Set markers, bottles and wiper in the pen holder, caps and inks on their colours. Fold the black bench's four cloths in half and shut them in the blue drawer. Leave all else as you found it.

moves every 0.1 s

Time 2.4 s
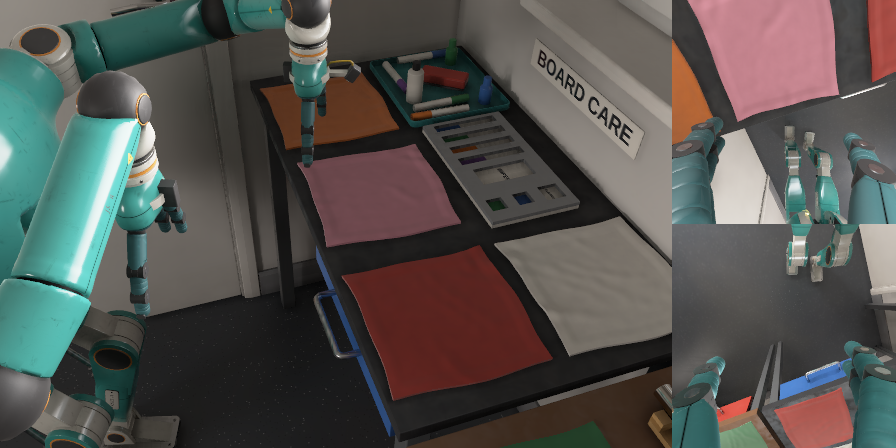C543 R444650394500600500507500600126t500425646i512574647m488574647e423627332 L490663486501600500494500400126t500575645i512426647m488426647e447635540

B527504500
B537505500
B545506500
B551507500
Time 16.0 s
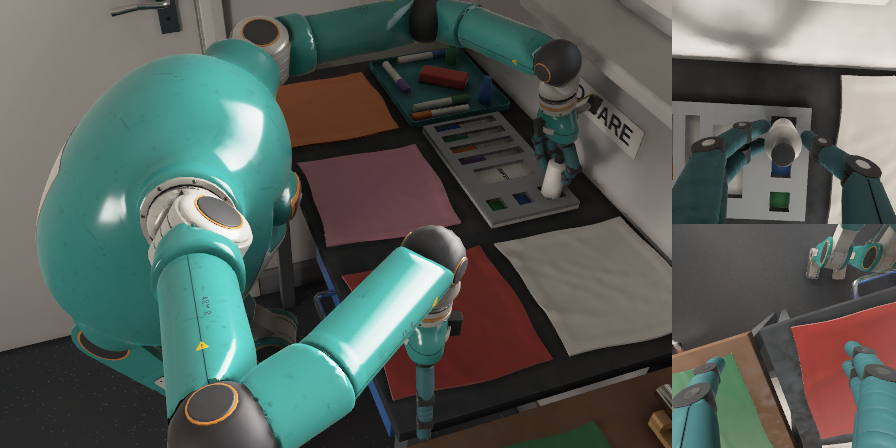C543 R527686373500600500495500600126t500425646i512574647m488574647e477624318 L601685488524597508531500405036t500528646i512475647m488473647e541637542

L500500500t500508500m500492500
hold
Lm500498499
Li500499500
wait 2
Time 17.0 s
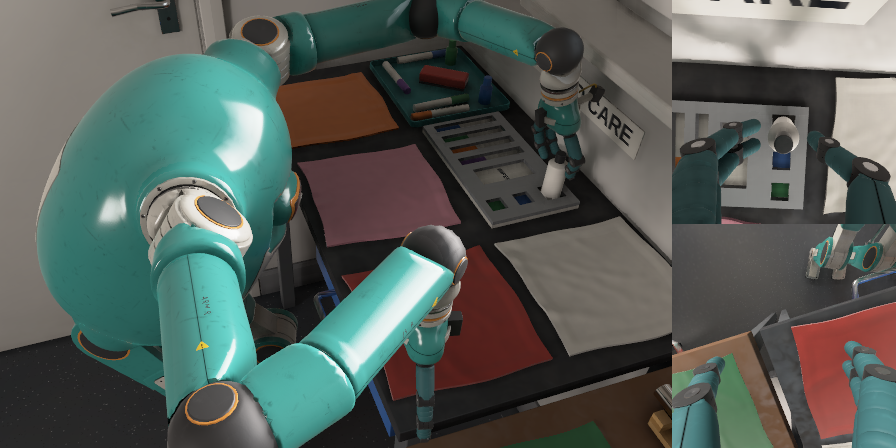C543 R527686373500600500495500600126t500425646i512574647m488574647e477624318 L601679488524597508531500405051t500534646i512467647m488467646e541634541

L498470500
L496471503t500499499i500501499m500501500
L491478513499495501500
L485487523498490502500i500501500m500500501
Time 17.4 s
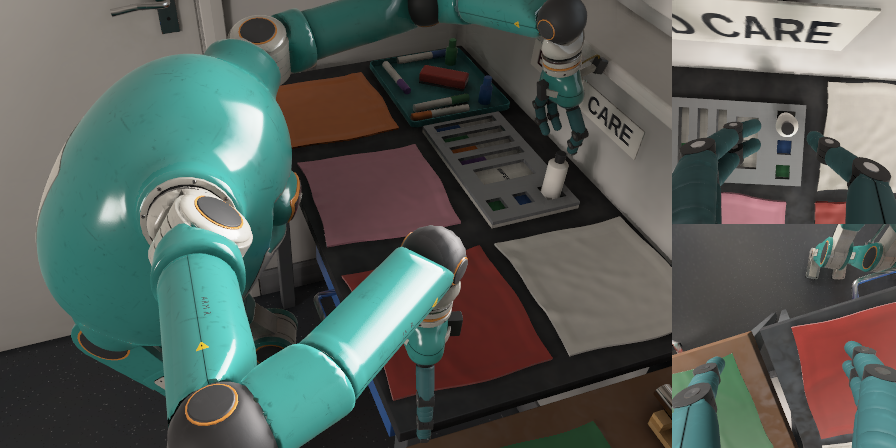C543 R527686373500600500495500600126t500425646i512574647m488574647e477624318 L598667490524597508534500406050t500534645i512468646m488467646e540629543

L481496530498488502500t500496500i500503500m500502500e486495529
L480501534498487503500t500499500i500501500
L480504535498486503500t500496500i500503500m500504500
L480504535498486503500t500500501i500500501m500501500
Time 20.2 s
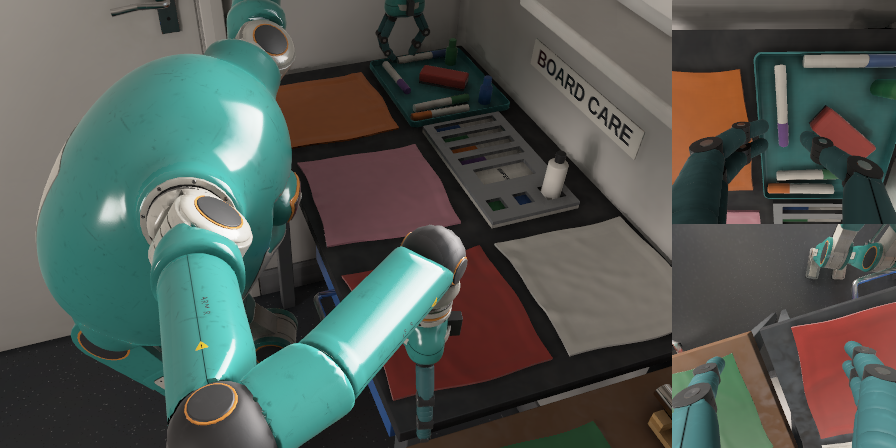C543 R527686373500600500495500600126t500425646i512574647m488574647e477624318 L535682594500600500596500527034t500526645i512475646m488475647e462609586

L495517510500495500500
L498516504m500500499
L500514501
L500510500
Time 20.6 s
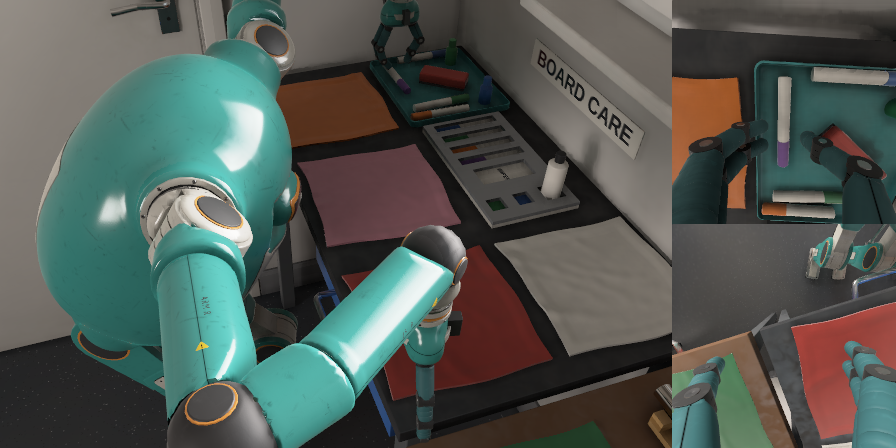C543 R527686373500600500495500600126t500425646i512574647m488574647e477624318 L534689596500600500595500531034t500526645i512475646m488475647e463609587

L500505499
hold
hold
L500503500
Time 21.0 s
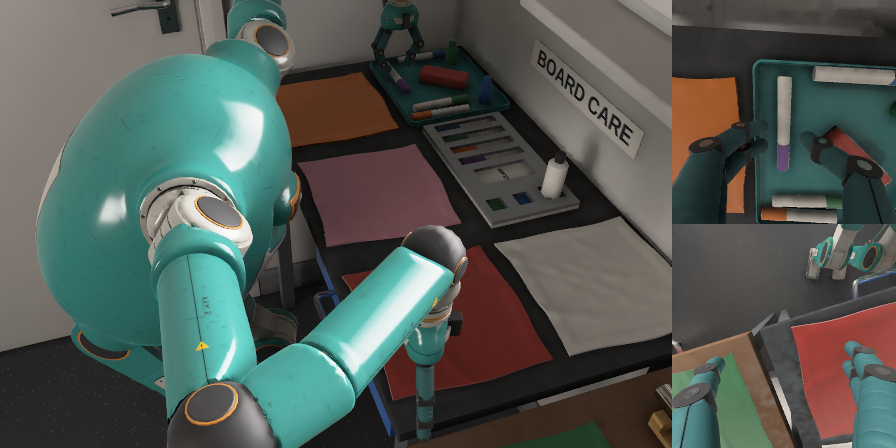C543 R527686373500600500495500600126t500425646i512574647m488574647e477624318 L534691596500600500595500531034t500526645i512475646m488475646e463609587

L500506500500499500500t500497500i500503500m500502500
L500509499t500498500i500502500
L499510499500499500500t500497499i500503499m500503499
L499511499500499500500t500499500i500501500m500501500
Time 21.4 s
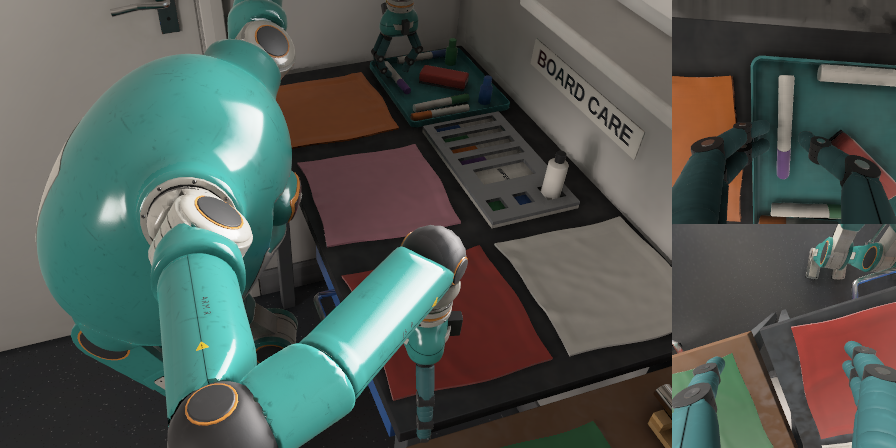C543 R527686373500600500495500600126t500425646i512574647m488574647e477624318 L534695596500600500595500532030t500524645i512477646m488477646e464610587

L499510499500499500500t500497500i500502500m500502500e501504502
L500508500500499500500t500500501i500500501m500500501
L500505500t500497500i500503500m500502500
Lt500501500i500500501m500500501
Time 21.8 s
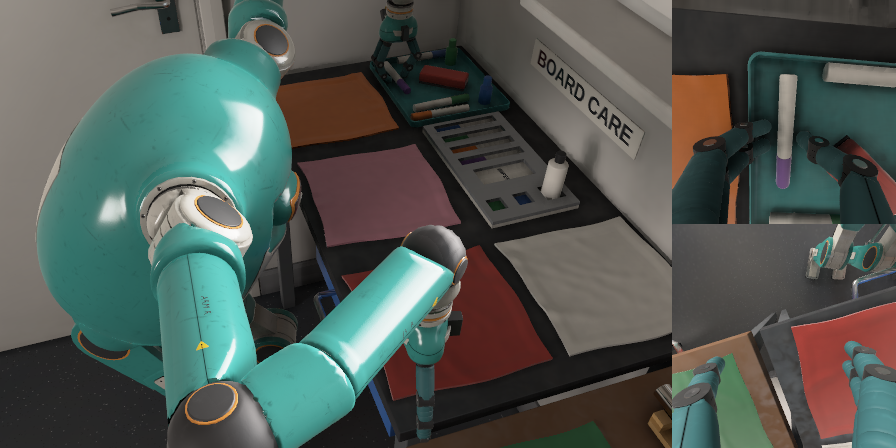C543 R527686373500600500495500600126t500425646i512574647m488574647e477624318 L534698596500600500594500533027t500522645i512479647m488478646e465611587

Lt500501500i500499500
L500500500i500499500
hold
Lt500496500i500504500m500505499
Li500505500m500506499
Lt500496500i500505500
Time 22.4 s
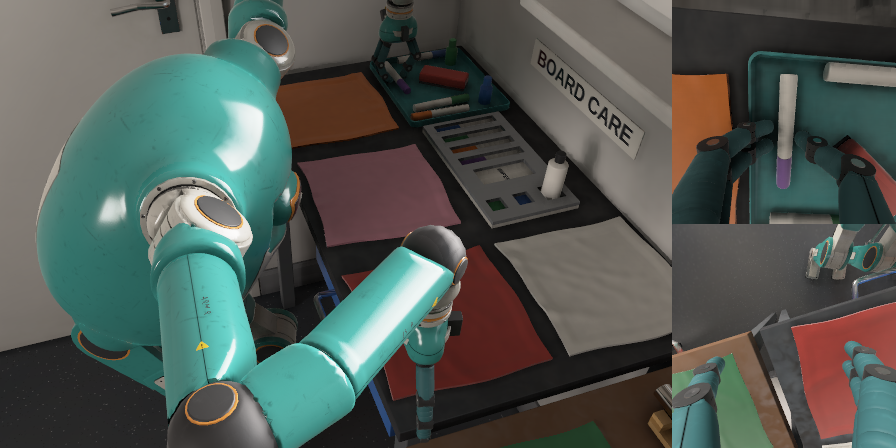C543 R527686373500600500495500600126t500425646i512574647m488574647e477624318 L534698596500600500594500533021t500520645i512482647m488482646e465611587

Lt500496500i500505500m500505500
Lt500496500i500505500m500504500
Lt500496500i500505500m500504500
Lt500500501i500501500m500501500
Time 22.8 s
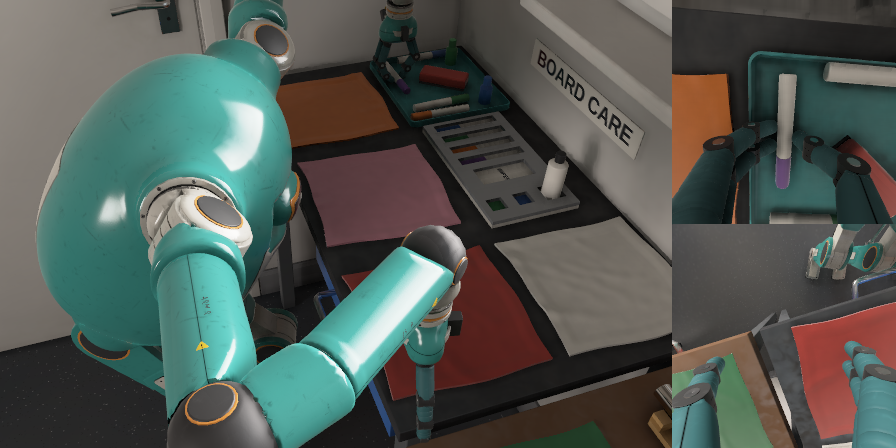C543 R527686373500600500495500600126t500425646i512574647m488574647e477624318 L534698596500600500594500533015t500517646i512485647m488485647e465611587

Lt500495498i500504498m500503499
Lt500490496i500507497m500507497
Lt500486494i500510496m500509496
Lt500488495
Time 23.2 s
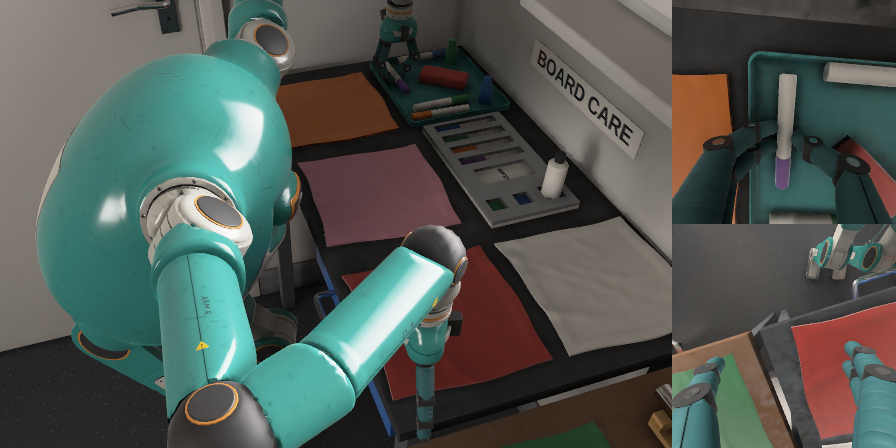C543 R527686373500600500495500600126t500425646i512574647m488574647e477624318 L534698596500600500594500533013t500516645i512486646m488486646e465611587

Lt500487495m500509497
hold
hold
L500494500t500488495
L500488500
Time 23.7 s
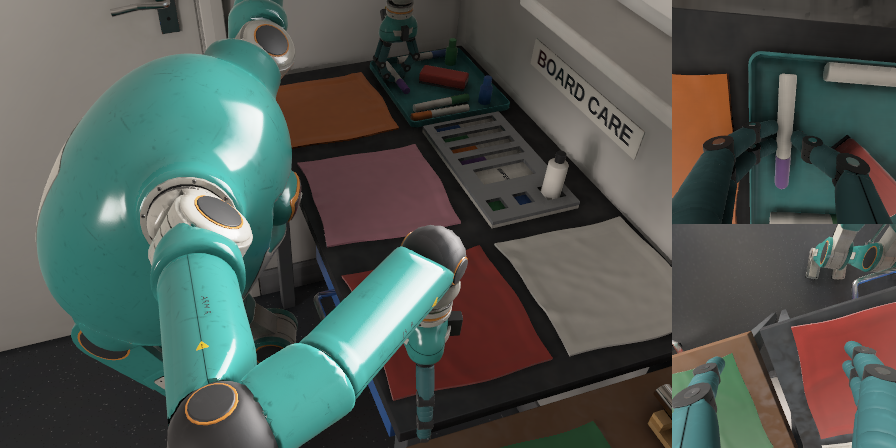C543 R527686373500600500495500600126t500425646i512574647m488574647e477624318 L534697596500600500594500533013t500516645i512486646m488486646e465610587

L500483500
L501480498
L504482494500503500500
L507486488500508500500
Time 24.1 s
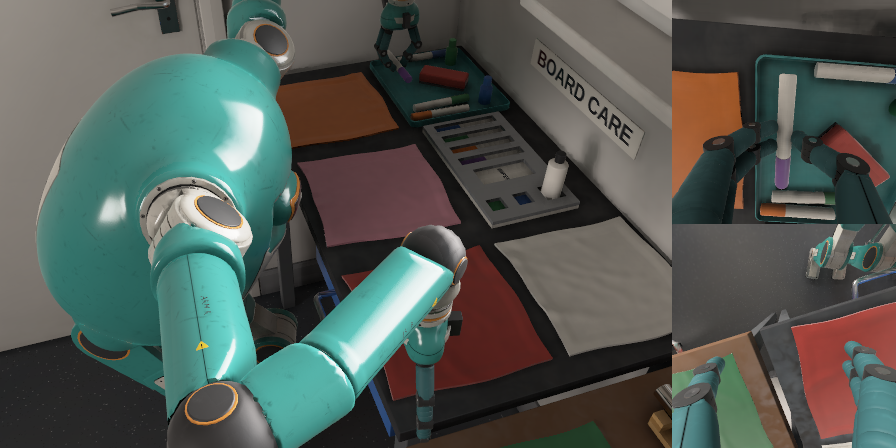C543 R527686373500600500495500600126t500425646i512574647m488574647e477624318 L534689594500600500595500531013t500516645i512486646m488486646e463609587

L509492483500512500500
L511496480500515500500
L513498477500516500500
L514498476500517500500
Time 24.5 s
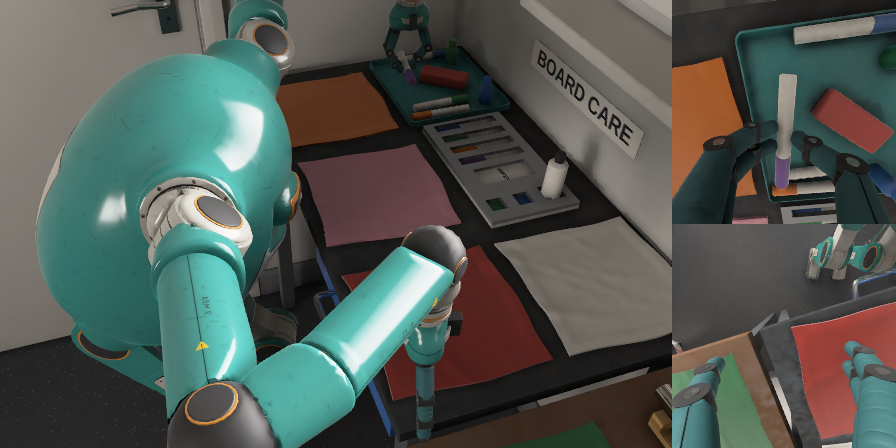C543 R527686373500600500495500600126t500425646i512574647m488574647e477624318 L539686586500600500599500511013t500516645i512486646m488486646e466611587

L513499476500517500500
L513499476499516500500
L513499475499516500500
L513500475500517500500
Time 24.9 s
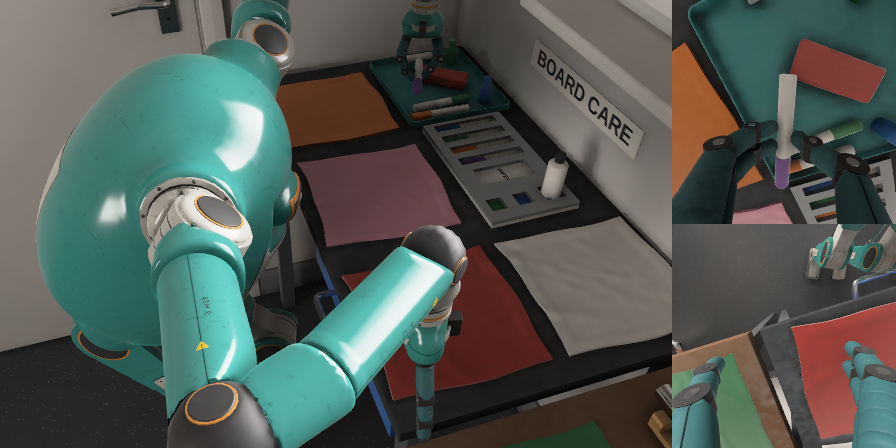C543 R527686373500600500495500600126t500425646i512574647m488574647e477624318 L545686575500600500599500485013t500516645i512486646m488486646e473614588

L513499476500517500500
L514499476500516500500
L514499476500517500500
L514499476500517500500
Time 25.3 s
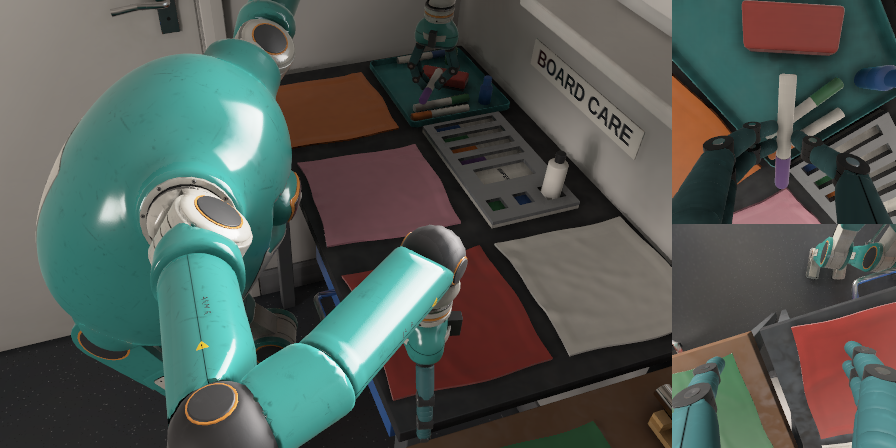C543 R527686373500600500495500600126t500425646i512574647m488574647e477624318 L552685564500600500592500460013t500516645i512486646m488486646e481618588

L513499476500516500500
L513499476499516500500
L513499476499517500500
L514499476500517500500
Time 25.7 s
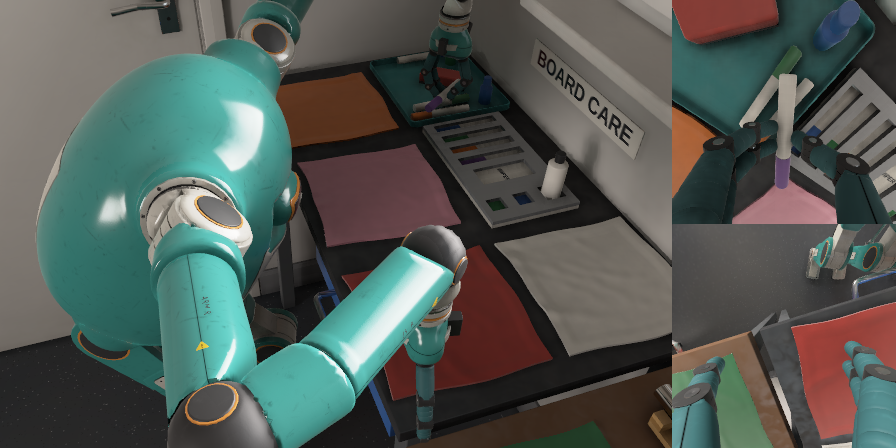C543 R527686373500600500495500600126t500425646i512574647m488574647e477624318 L558685554500600500579500438013t500516645i512486646m488486646e491622587

L514499475500516500500e524507492
L513500476500516500500
L513499476500516499500
L513500476500516500500
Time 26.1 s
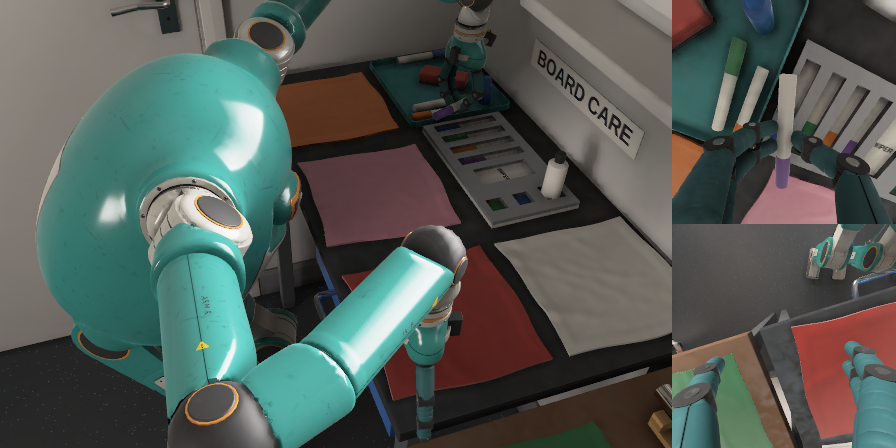C543 R527686373500600500495500600126t500425646i512574647m488574647e477624318 L564685543500600500561500421013t500516645i512486646m488486646e501626583

L514500475500515500500
L514501474500513500500
L514502473500511499500
L514503472499509499500
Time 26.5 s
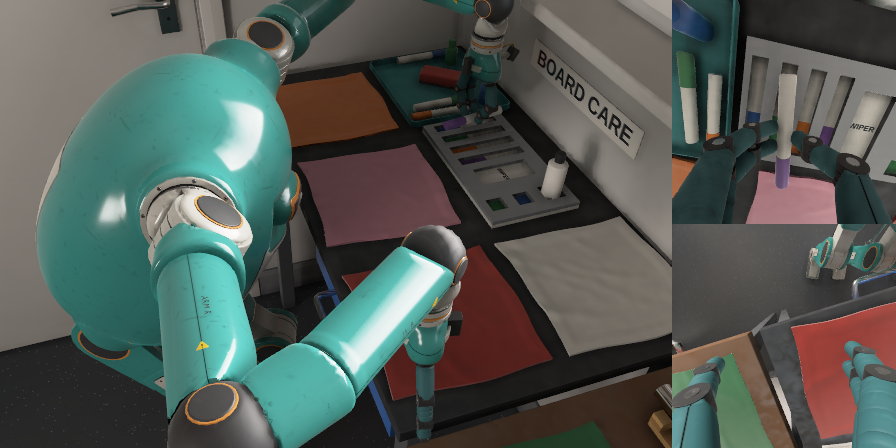C543 R527686373500600500495500600126t500425646i512574647m488574647e477624318 L570685532500600500543500410013t500516645i512486646m488486646e512630578

L514504471499507500500
L514505471500507500500
L512508476500506500500
L509510482500505500500
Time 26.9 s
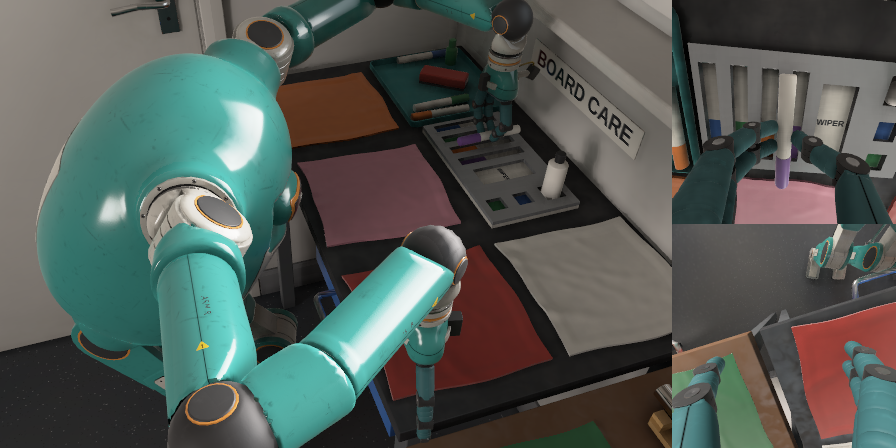C543 R527686373500600500495500600126t500425646i512574647m488574647e477624318 L577688520500600500533500406013t500516645i512486646m488486646e522634570

L505511490
L502512497e502501498
L500511500
L500507500
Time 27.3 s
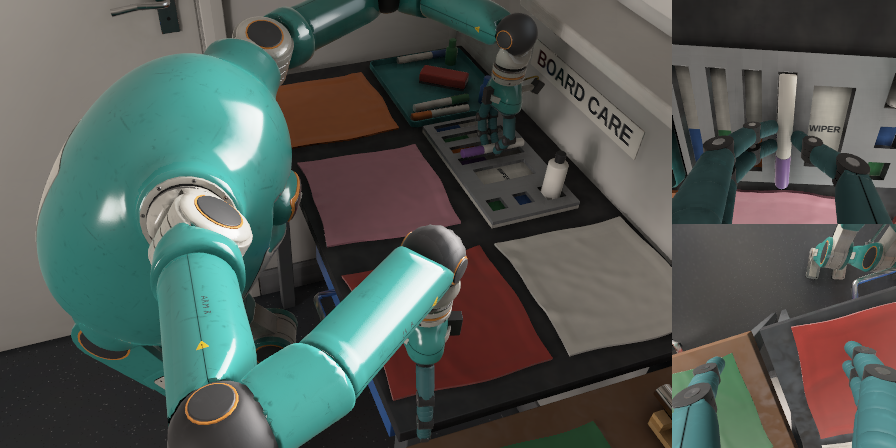C543 R527686373500600500495500600126t500425646i512574647m488574647e477624318 L578692517500600500531500405013t500516645i512486646m488486646e524635568

L500504500
hold
hold
hold
L500502500
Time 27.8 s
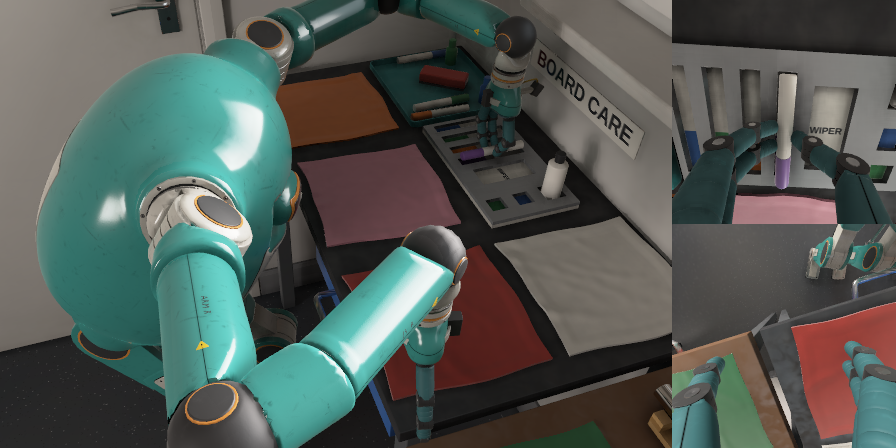C543 R527686373500600500495500600126t500425646i512574647m488574647e477624318 L578693517500600500531500405013t500516645i512486646m488486646e524635568

L500504500
L500505500
L500505500
hold
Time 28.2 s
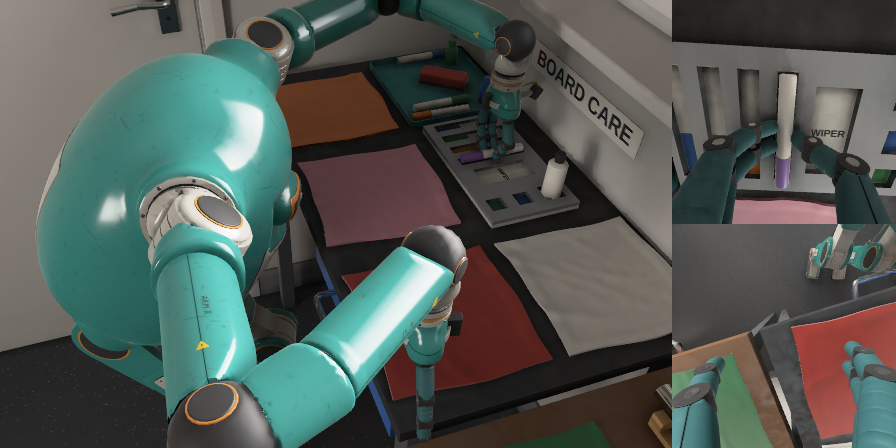C543 R527686373500600500495500600126t500425646i512574647m488574647e477624318 L578695517500600500531500405013t500516645i512486646m488486646e524636568

hold
Lt500494498i500505499m500505499
Lt500501500i500501500m500501500
Lt500502500i500498500m500499500
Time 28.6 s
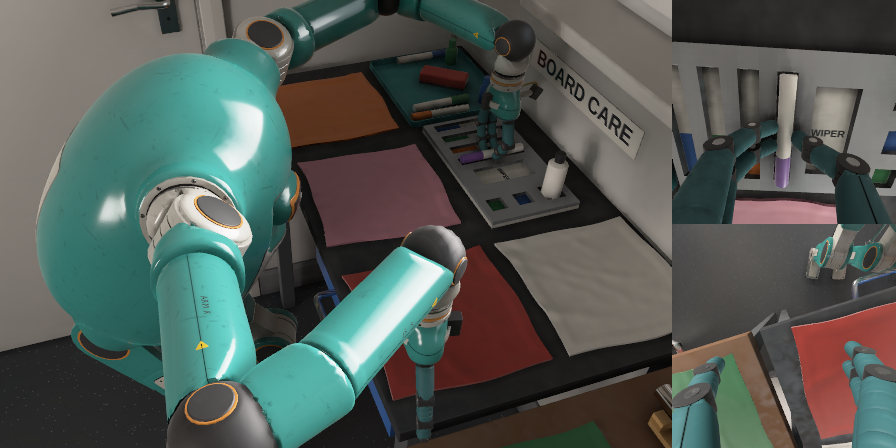C543 R527686373500600500495500600126t500425646i512574647m488574647e477624318 L578695517500600500531500405014t500517645i512486646m488486647e524636568

Lt500503500i500497500m500497500
Lt500503500i500495500m500496500
Lt500504500i500495500m500495500
Lt500504500i500495500m500495500
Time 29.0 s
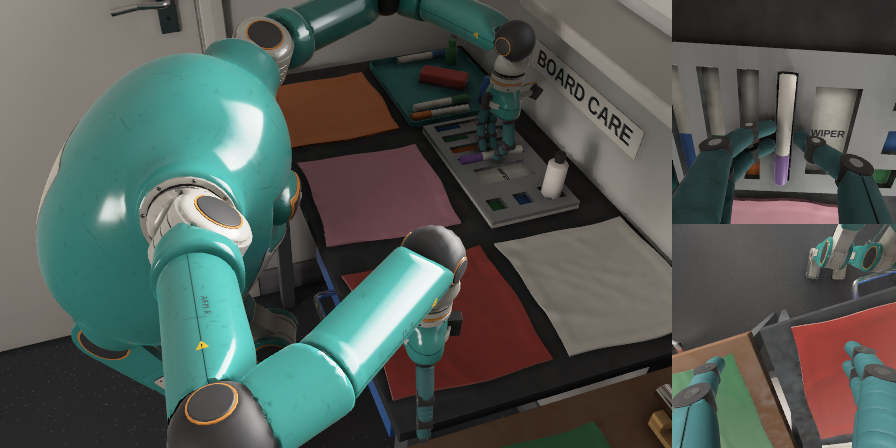C543 R527686373500600500495500600126t500425646i512574647m488574647e477624318 L578695517500600500531500405020t500519645i512483646m488483646e524636568

Lt500504500
Li500497500m500497500
hold
Li500498501m500498500
Lt500503501i500497501m500498501
Lt500498500i500501500m500501500
Lt500494498i500504499m500505499
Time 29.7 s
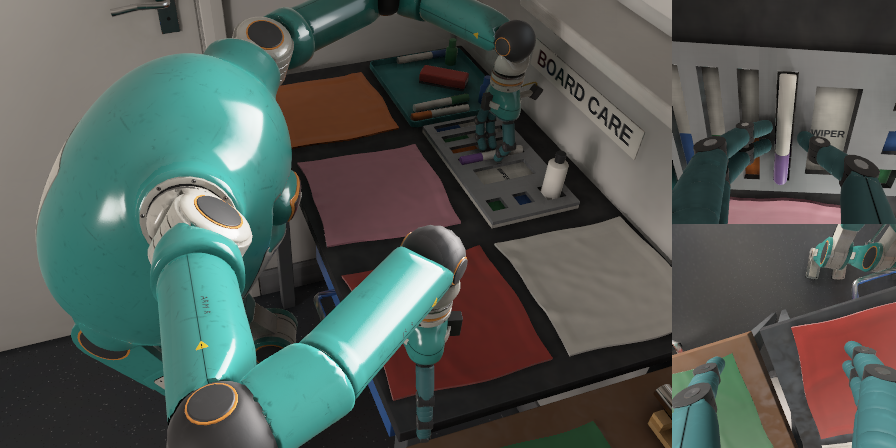C543 R527686373500600500495500600126t500425646i512574647m488574647e477624318 L578695517500600500531500405027t500523645i512479646m488479646e524636568

Lt500490497i500507498m500507498
L500498500t500493498i500505499m500505499
L500492500t500505502i500495502m500496501
L500484500t500508503i500493502m500494502
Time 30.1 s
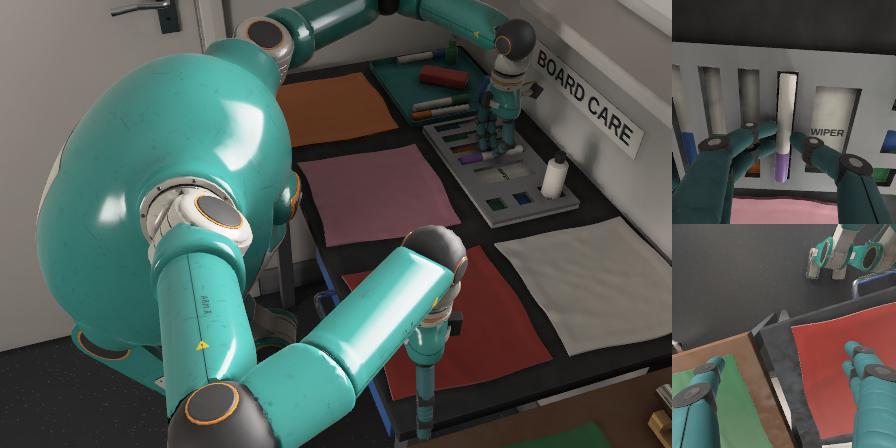C543 R527686373500600500495500600126t500425646i512574647m488574647e477624318 L578694517500600500531500405015t500516643i512484645m488484645e524636569

L500479501
L498479508500501500500t500505501i500495501m500495501
L496481518500504500500i500497500
L494486527500506500500t500505500i500496500m500495500
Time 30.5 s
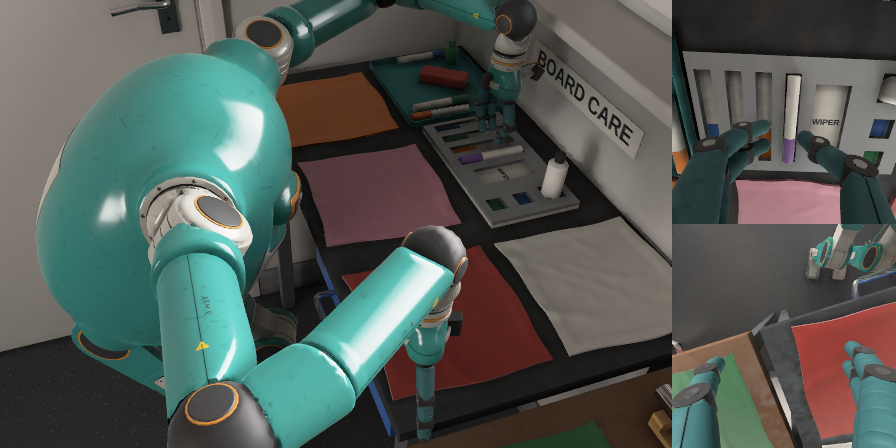C543 R527686373500600500495500600126t500425646i512574647m488574647e477624318 L577685521500600500529500404030t500524646i512477647m488477647e521632571

L492491535500508500500
L491495538500508500500t500505500i500495500m500495500
L491496538500508500500
L491496538500508500500t500504500i500495500m500495500
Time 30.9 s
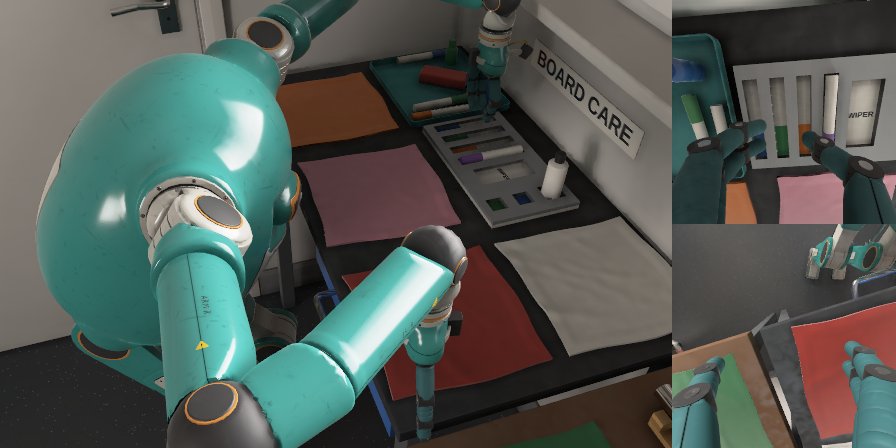C543 R527686373500600500495500600126t500425646i512574647m488574647e477624318 L573682537500600500517500401040t500529646i512472647m488472647e511629579

L491496538500508500500t500503500
L491496539500508500500t500505500i500496500m500495500
L491496539500508500500i500497500
L491496539500509500500t500505500i500495500m500496500
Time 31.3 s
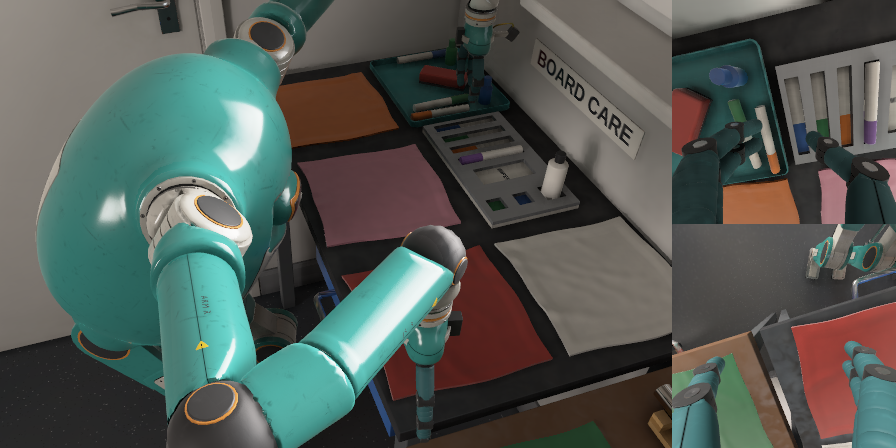C543 R527686373500600500495500600126t500425646i512574647m488574647e477624318 L569680554500600500504500400049t500533646i512468647m488468647e500625584

L491496539500508500500m500497500
L492496538500508500500t500505500i500495500m500495500
L492496539500508500500t500503500
L493498538501509500500t500503500i500497500
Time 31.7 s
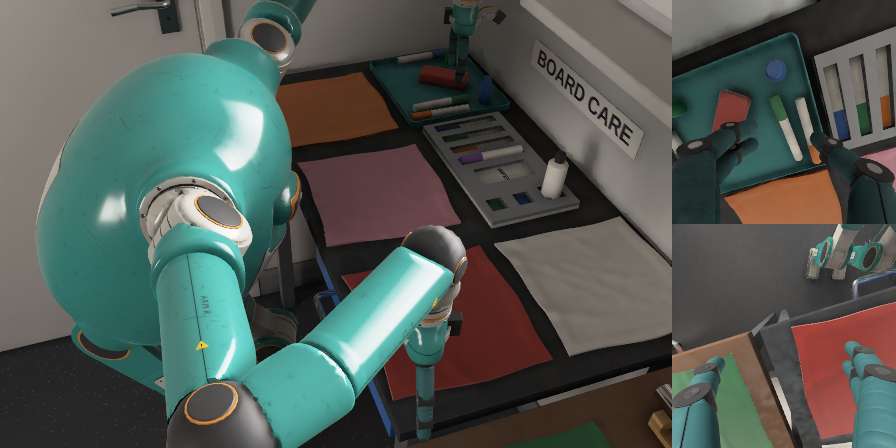C543 R527686373500600500495500600126t500425646i512574647m488574647e477624318 L564679571500600500492500400058t500538646i512463647m488463647e491622587

L495501535501510500500
L498503533500511500500t500501500
L500504531500512500500
L500506528500512500500
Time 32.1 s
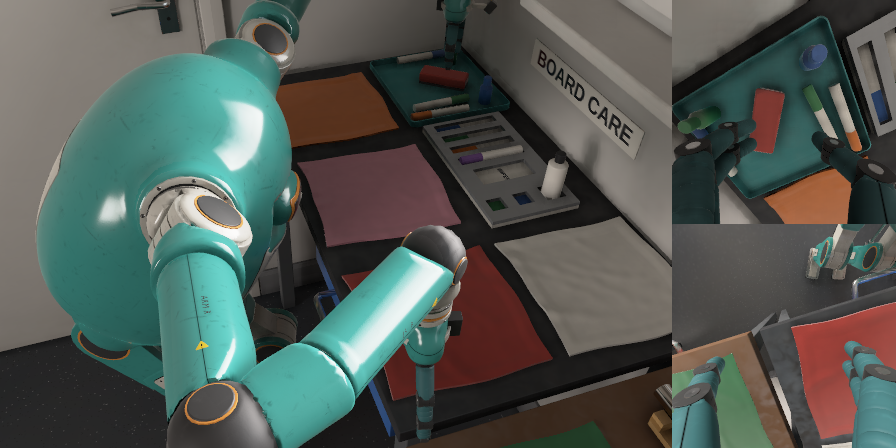C543 R527686373500600500495500600126t500425646i512574647m488574647e477624318 L563680586500600500475500403061t500539646i512462647m488462647e488621588

L500510523500510500500
L500514515501506500500
L500515507
L500513502
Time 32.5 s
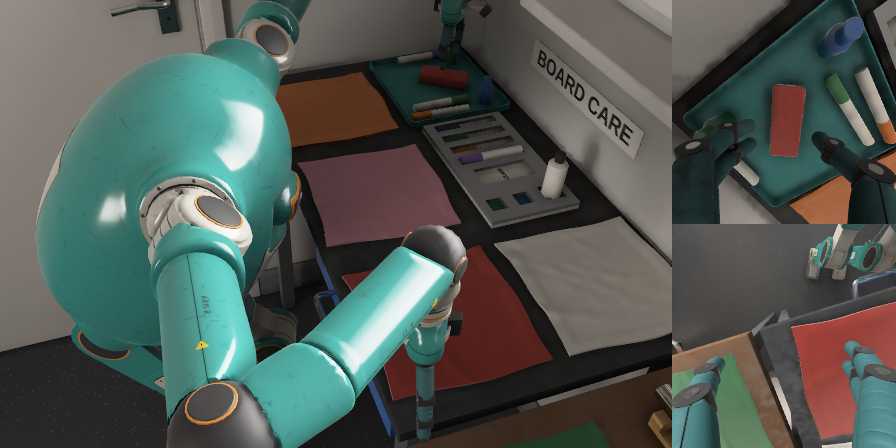C543 R527686373500600500495500600126t500425646i512574647m488574647e477624318 L563685593500600500466500406061t500539646i512462647m488462647e488622588

L500510500
L500507499
hold
L500500500
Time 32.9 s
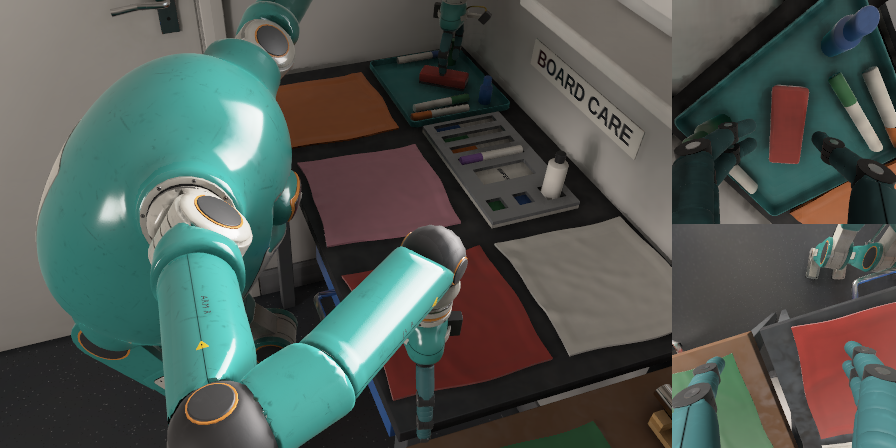C543 R527686373500600500495500600126t500425646i512574647m488574647e477624318 L563688593500600501466500406061t500539646i512462647m488462647e488623588

hold
hold
L500503500
L500506500499501500500t500499500i500501500m500501500
L499510499t500496500i500503500m500503500
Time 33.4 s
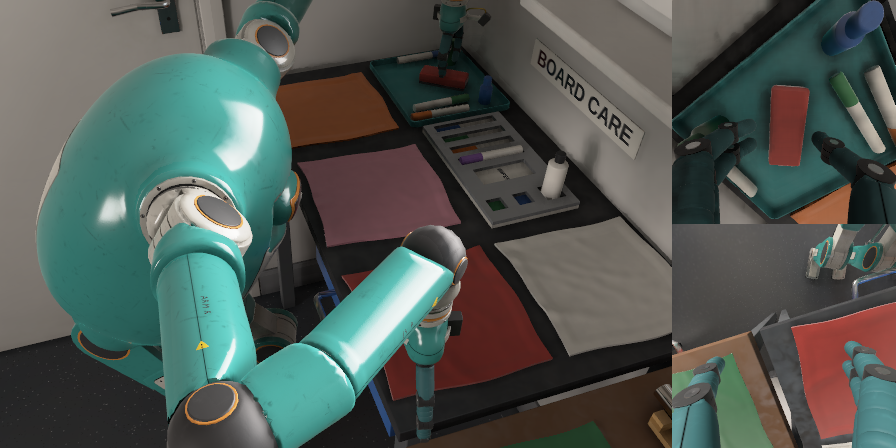C543 R527686373500600500495500600126t500425646i512574647m488574647e477624318 L563690593500600500465500406060t500539646i512462647m488462647e488623588

L499512499500501500500t500498500i500502500m500502500
L500512499t500496499i500504499m500504499
L500511499500502500500t500499500i500501500m500501500
L500509499t500501500
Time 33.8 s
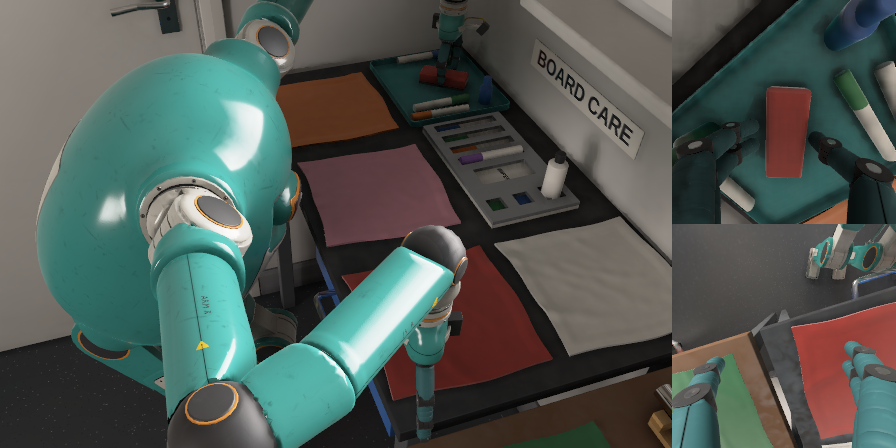C543 R527686373500600500495500600126t500425646i512574647m488574647e477624318 L562695593500600500463500407054t500536645i512465646m488465646e489624588

L499506499t500501500m500499500
hold
hold
L501500500
hold
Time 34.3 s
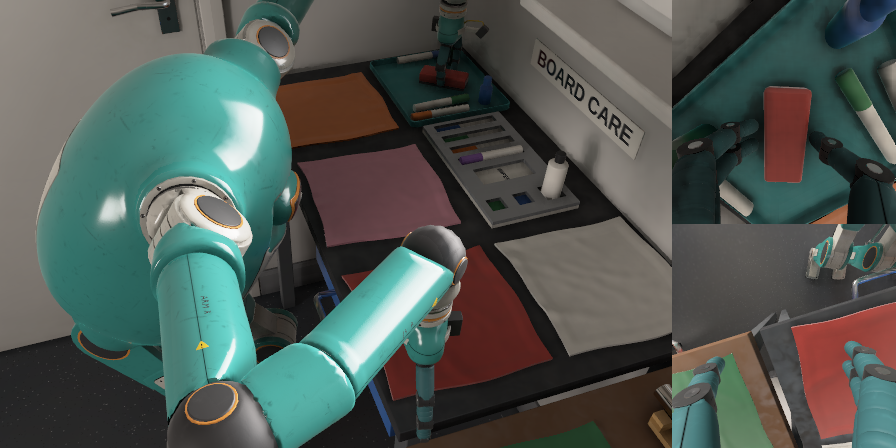C543 R527686373500600500495500600126t500425646i512574647m488574647e477624318 L562696593500600500463500407056t500537645i512464647m488464646e489624588

Lt500496500i500504500m500504500
Lt500495500i500505500m500505500
Li500505500
Lt500495500i500505500m500505500
Lt500495500i500505500m500505500
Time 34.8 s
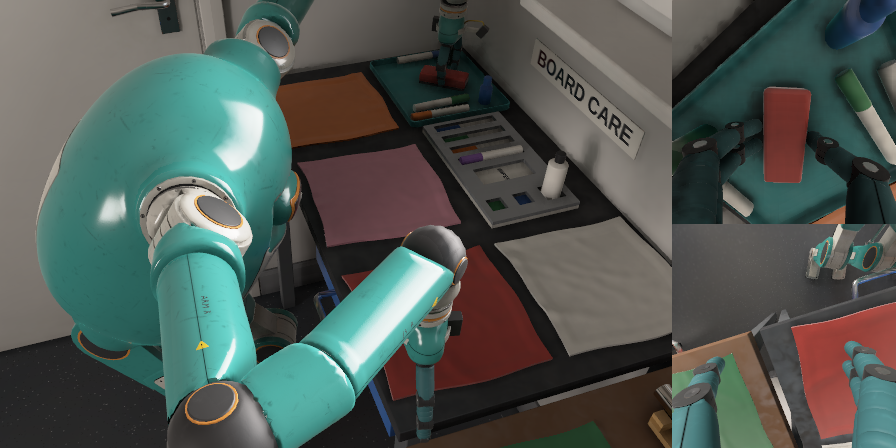C543 R527686373500600500495500600126t500425646i512574647m488574647e477624318 L563696593500600500463500407046t500532645i512469647m488469646e489624588

Lt500495500i500505500m500505500
Lt500499500i500501500m500501500
Lt500495499i500504499m500503499
Lt500490497i500508498m500507498
Lt500486496i500511497m500510497
hold
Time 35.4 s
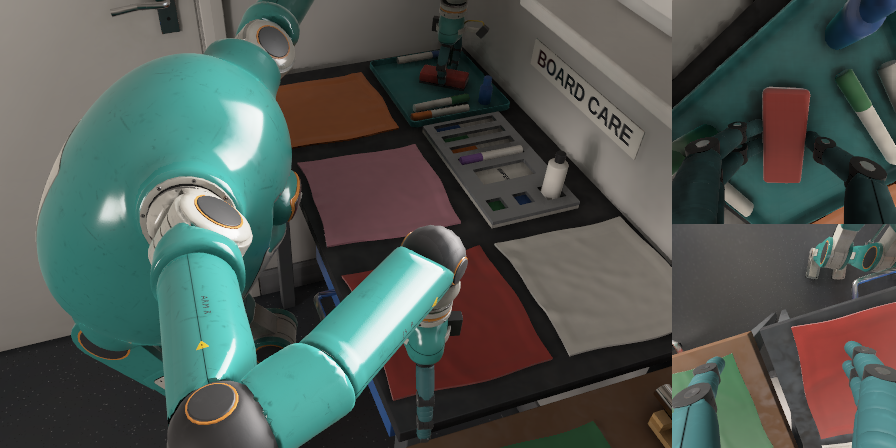C543 R527686373500600500495500600126t500425646i512574647m488574647e477624318 L563696593500600500463500407041t500529645i512472647m488472646e489624588

Lm500510498
hold
hold
L500494500i500511498
L500488500
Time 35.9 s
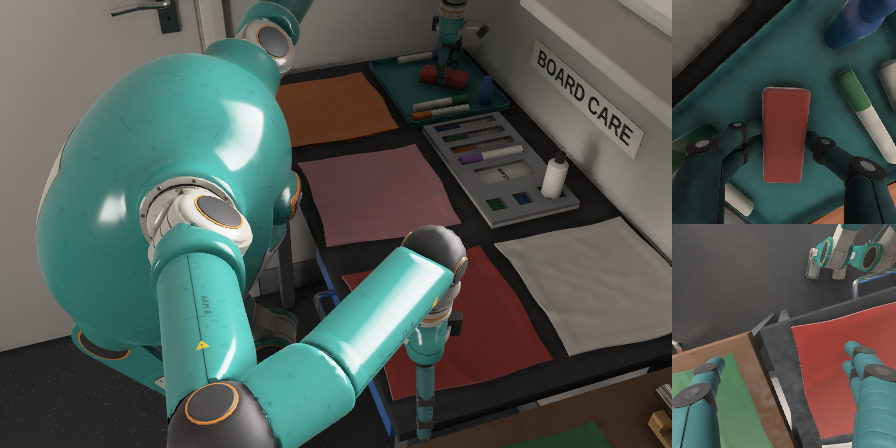C543 R527686373500600500495500600126t500425646i512574647m488574647e477624318 L563695593500600500463500407040t500529645i512472646m488472646e489624588

L500483500
L500481499
L500480493500498500500
L500482486500496500500
